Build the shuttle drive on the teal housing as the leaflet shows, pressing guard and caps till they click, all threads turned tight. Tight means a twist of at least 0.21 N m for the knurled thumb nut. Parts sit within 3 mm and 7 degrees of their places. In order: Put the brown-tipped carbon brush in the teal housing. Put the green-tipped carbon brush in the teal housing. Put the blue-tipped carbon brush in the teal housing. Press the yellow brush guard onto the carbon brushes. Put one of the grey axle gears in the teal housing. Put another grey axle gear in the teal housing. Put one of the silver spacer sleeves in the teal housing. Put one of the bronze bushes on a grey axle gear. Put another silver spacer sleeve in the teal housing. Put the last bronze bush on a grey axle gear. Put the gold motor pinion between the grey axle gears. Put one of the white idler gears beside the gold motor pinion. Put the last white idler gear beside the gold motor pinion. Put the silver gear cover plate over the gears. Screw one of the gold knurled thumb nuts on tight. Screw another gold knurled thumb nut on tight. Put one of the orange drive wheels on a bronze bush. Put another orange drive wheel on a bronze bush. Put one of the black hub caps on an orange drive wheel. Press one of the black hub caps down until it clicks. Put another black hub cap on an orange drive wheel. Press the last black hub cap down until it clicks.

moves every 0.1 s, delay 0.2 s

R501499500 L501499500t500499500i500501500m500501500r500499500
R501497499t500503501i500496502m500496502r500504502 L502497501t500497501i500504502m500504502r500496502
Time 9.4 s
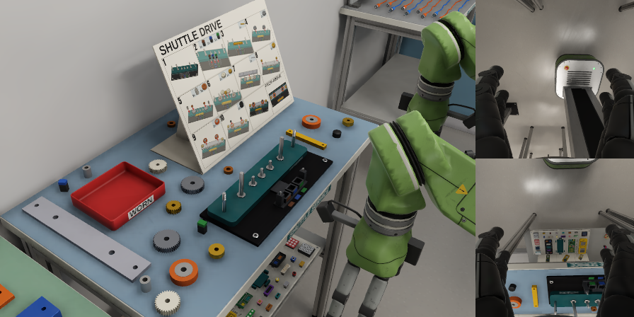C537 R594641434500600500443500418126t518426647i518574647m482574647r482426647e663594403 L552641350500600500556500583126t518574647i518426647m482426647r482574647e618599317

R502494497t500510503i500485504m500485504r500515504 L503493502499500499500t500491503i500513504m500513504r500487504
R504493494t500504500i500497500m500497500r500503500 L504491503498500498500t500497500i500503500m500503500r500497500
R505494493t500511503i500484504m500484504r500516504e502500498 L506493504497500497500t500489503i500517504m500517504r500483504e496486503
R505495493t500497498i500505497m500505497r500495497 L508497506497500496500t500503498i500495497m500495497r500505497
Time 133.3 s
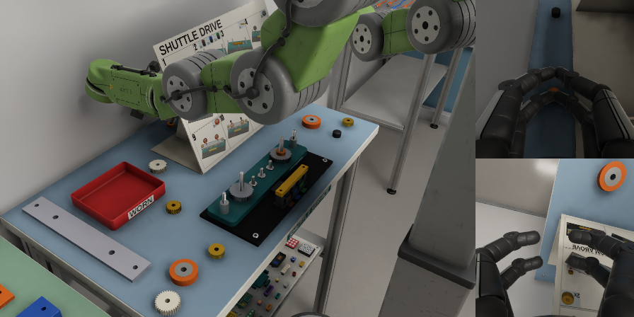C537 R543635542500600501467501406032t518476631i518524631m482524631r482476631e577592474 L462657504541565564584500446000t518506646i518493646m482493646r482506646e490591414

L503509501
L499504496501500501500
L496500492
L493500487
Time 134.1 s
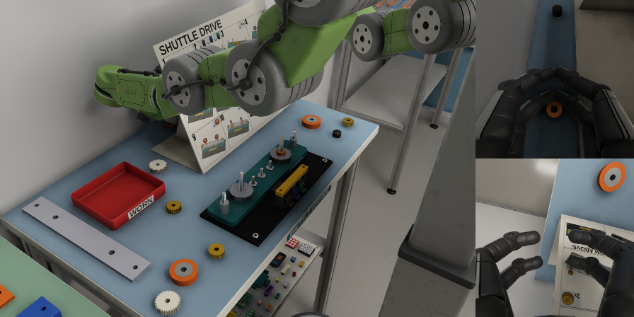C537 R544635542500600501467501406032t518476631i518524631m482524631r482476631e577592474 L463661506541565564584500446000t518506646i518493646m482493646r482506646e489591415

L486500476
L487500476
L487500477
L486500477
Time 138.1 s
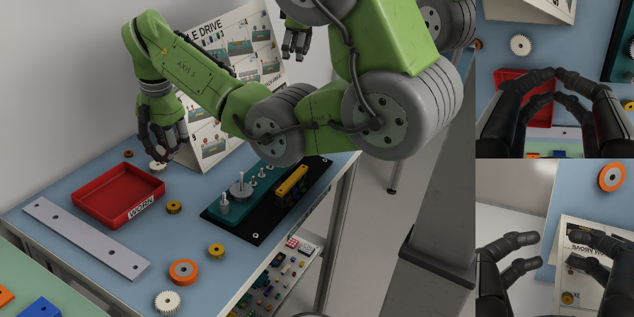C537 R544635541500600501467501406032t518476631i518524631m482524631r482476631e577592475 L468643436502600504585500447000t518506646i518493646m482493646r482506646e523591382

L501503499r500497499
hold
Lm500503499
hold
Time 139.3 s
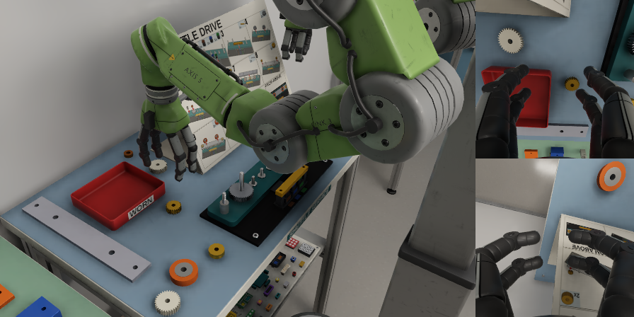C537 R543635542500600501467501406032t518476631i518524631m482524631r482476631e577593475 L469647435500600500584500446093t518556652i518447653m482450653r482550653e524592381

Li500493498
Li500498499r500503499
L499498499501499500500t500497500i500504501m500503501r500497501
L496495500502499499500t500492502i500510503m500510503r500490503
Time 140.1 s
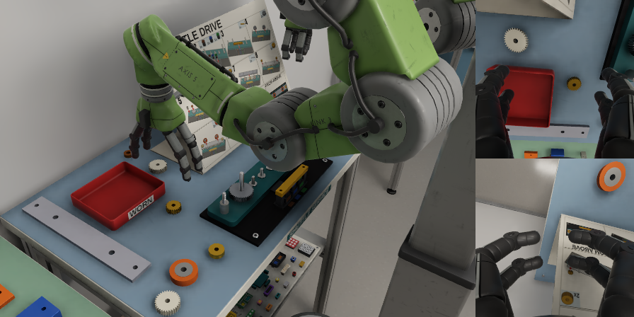C537 R544635541500600501467501406032t518476631i518524631m482524631r482476631e577593475 L467645436503600504585500448121t518569648i518432649m482433648r482567648e523592382

L489502503507497497500t500496499m500502499r500498499
L489502503506497497500t500495499i500503499m500503499r500497499
L490502504506497497500t500496500i500504500m500504500r500496500
L489503504506497497500t500497500i500505500m500504500r500496500
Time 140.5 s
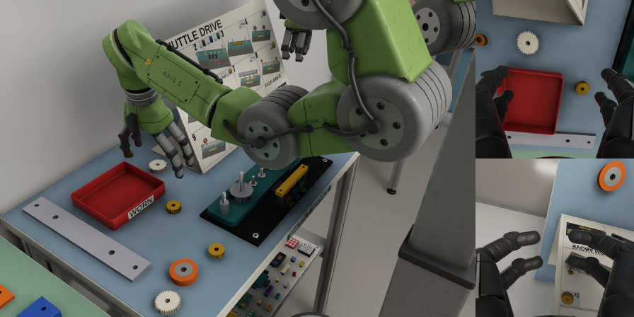C537 R543635542500600501467501406032t518476631i518524631m482524631r482476631e577593475 L463645438508599513587500451118t518567647i518433647m482433647r482567647e520592383

L490503505505496498500t500497500i500505500m500505500r500495500
L489503505504496498500i500505500m500504500r500496500
L490504506504495499500t500493500i500505500m500504500r500496500
L490504506503494499500t500497500i500505500m500504500r500495500
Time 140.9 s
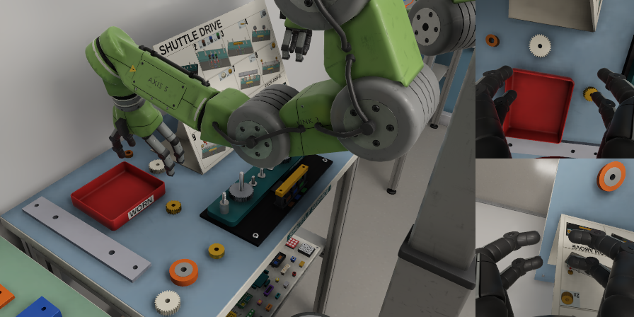C537 R543635541500600501467501406032t518476631i518524631m482524631r482476631e577593475 L458647440511597521589500455107t518562647i518439647m482439647r482561647e516592385

L492505507502494500500t500493500i500505500m500504500
L492504508501493500500t500498500i500505500m500504500r500495500
L493505508500493500500t500494500i500505500m500505500r500495500
L493505508499492501500t500494500i500505500m500505500r500495500
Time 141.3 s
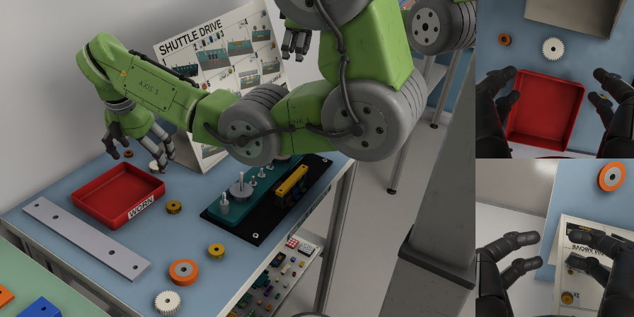C537 R543635541500600501467501406032t518476631i518524631m482524631r482476631e577593475 L454649443511596525593500462095t518556647i518445647m482443647r482556647e513593386

L493505508499492501500t500491500i500505500m500505500r500495500
L493504508499492501500i500505500m500505500r500495500
L493503508499492501500t500494498i500505500m500505500r500495500
L493503508499492501500i500505500m500505500r500495500
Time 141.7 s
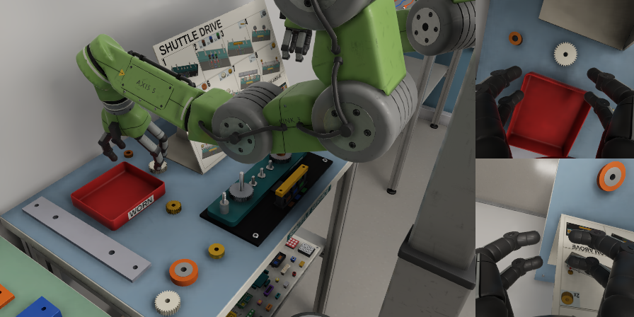C537 R543635542500600501467501406032t518476631i518524631m482524631r482476631e577593475 L451651447508597525596499473081t518548647i518450647m482449647r482550647e511593388

L492501508499493501500t500495495i500505498m500505500r500495499
L493499509498494501500t500500501i500505496m500505498r500495497
L493499509497496501500t500497496i500506494m500505497r500495495
L494500510496497501500t500495494i500505493m500506493r500495493
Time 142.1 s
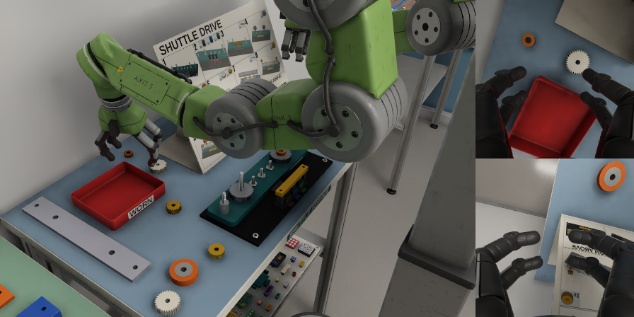C537 R543635541500600501467501406032t518476631i518524631m482524631r482476631e577593475 L447652450504597524599500483068t518541643i518457645m482455647r482544646e508593391

L494501511495498501500t500495493i500504493m500505493r500496493
L494500511494498501500t500497495i500504493m500504493r500496493
L495501511494498501500t500498497i500504493m500504493r500496493
L495501511494498501500i500504495m500504494r500495494
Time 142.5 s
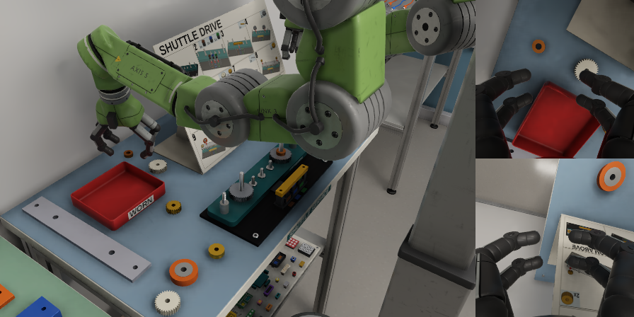C537 R543635541500600501467501406032t518476631i518524631m482524631r482476631e577593474 L444653455503598517599499487057t518537637i518464637m482463639r482537638e504591396

L495502510494498501500t500494495i500504497m500504495r500495496
L494502510494498501500t500498497i500504499m500504497r500495498
L494504511495498501500t500494496i500504499m500504498r500496499
L494506511495498501500i500505500m500504499r500495500
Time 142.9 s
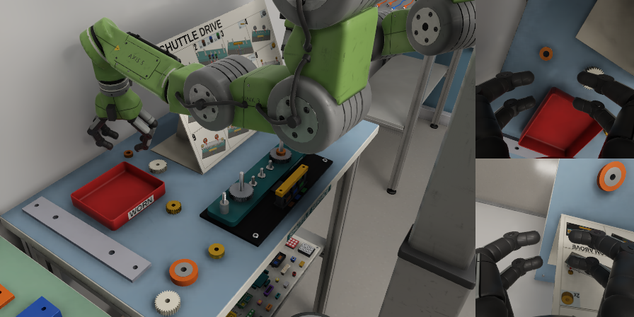C537 R543635542500600501467501406032t518476631i518524631m482524631r482476631e577593474 L442654459502600508600499490047t518532633i518469631m482468632r482531631e500589402

L496508509496499501500t500498499i500504500m500505500r500495500
L498510505497499501500t500498500i500503500m500505500
L499508501t500498500m500501499r500499499
Lt500495499i500504498m500503498r500496498
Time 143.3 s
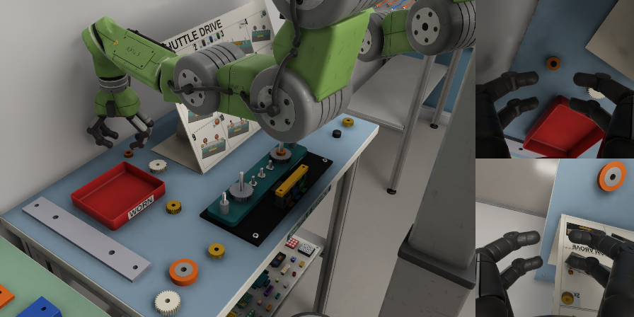C537 R543635542500600501467501406032t518476631i518524631m482524631r482476631e577593474 L439657463501600501600499492038t518529630i518474631m482473631r482525631e495586409

L500500499t500499500i500501500m500501500r500499500
Lt500499500i500503500m500504500r500497500
Li500499501m500500501r500502501
L501502499
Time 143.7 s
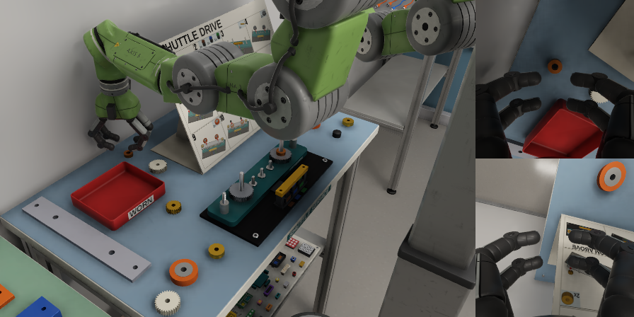C537 R544635541500600501467501406032t518476631i518524631m482524631r482476631e577593474 L439659463501600500600499493033t518525630i518477630m482476630r482523630e494586410

L501508499
L501515499
L500521499
L501521499
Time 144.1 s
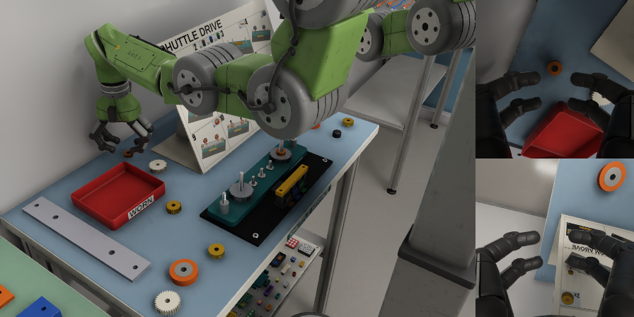C537 R543635542500600501467501406032t518476631i518524631m482524631r482476631e577593474 L439661463501600500600500493033t518525630i518476630m482476630r482524630e494587410

L500516499
L501509499
hold
hold
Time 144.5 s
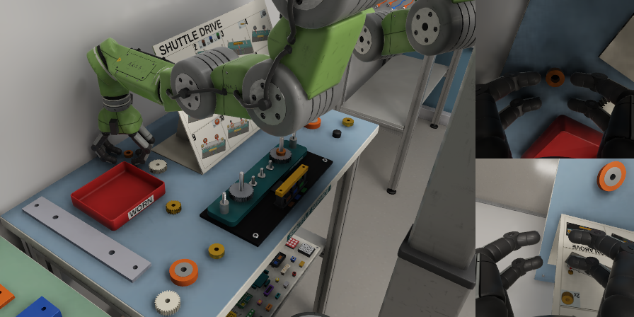C537 R543635542500600501467501406032t518476631i518524631m482524631r482476631e577593474 L439669464501600500600499493033t518525630i518476630m482476630r482525630e493589411

Li500499501r500500501
Lt500495501i500504501m500504501r500496501
hold
Lt500495500i500505500m500505500r500495500
L501502498t500497500i500505500m500505500r500495500
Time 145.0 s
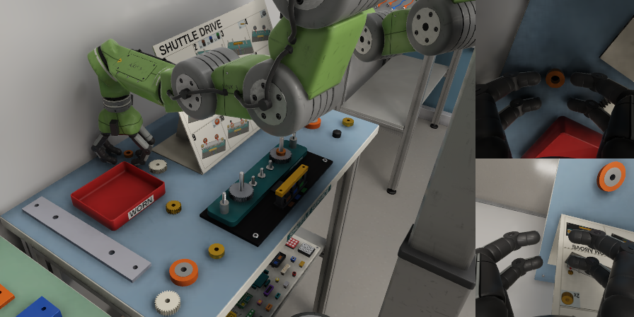C537 R544635542500600501467501406032t518476631i518524631m482524631r482476631e577593474 L439668464500600501600500493032t518524630i518476630m482476630r482524630e493589411

Li500505500m500505500r500495500
Lt500498500i500505500m500505500r500495500
Lt500497500i500505500m500505500r500495500
Lt500497500i500501500m500505500r500495500
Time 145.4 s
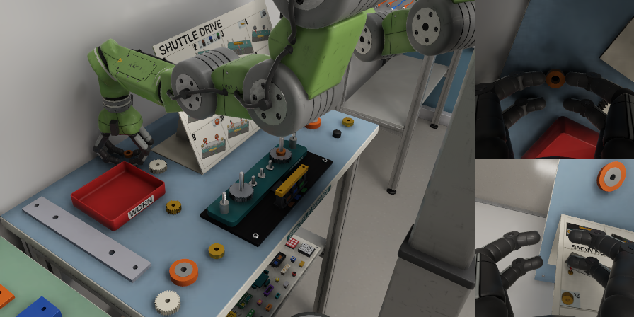C537 R544635542500600501467501406032t518476631i518524631m482524631r482476631e577593474 L439669464500600501600500493021t518519631i518482630m482482630r482518630e493589411

Lt500502500i500499500m500504500r500496500
Lt500502500m500504500r500495500
Lm500504500
Lm500504500r500496500
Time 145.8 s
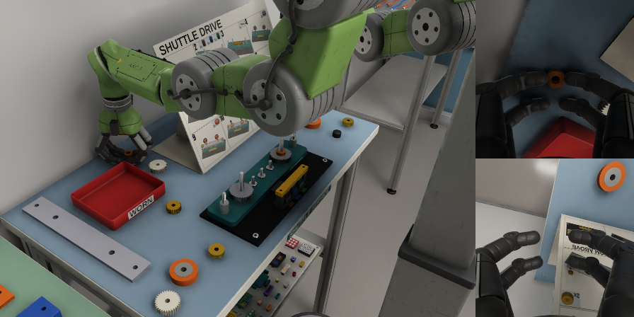C537 R544635542500600501467501406032t518476631i518524631m482524631r482476631e577593474 L439669464500600501600500493018t518518631i518484630m482488630r482513630e493589411

Lm500504501r500496501
Lm500504501r500496501
Lm500504501r500496501
Lt500495499i500504498m500503498r500497498
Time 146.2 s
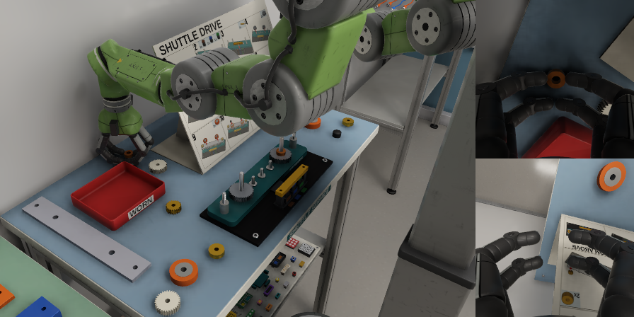C537 R544635542500600501467501406032t518476631i518524631m482524631r482476631e577593474 L439669464500600501600500493019t518519630i518484630m482492630r482508630e493589411

Lt500491497i500509496m500507495r500493495
Lt500490496i500512495m500510494r500490494
Lm500509495
Lt500493497
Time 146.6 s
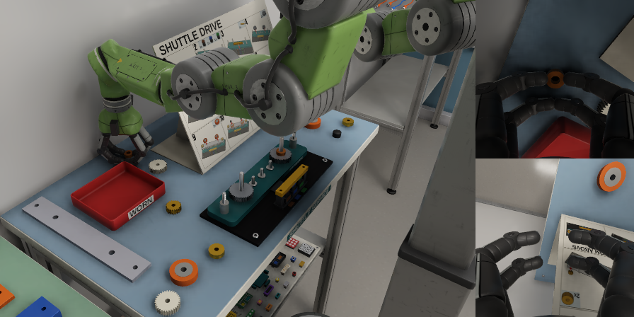C537 R544635542500600501467501406032t518476631i518524631m482524631r482476631e577593474 L439669464500600501600500493016t518516630i518484630m482494629r482506629e493589411

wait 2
L501493498
L503485496
L510473486502500500500
L520467473505500499500
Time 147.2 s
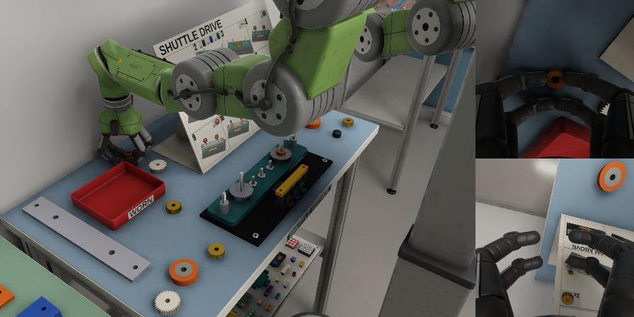C537 R544635542500600501467501406032t518476631i518524631m482524631r482476631e577593474 L439668463501600501600500493015t518516630i518485630m482494630r482506630e494589411

L529467461508500499500e536509456
L533472455509501499500e541510453
L532480456509504498500
L529485463508507498500
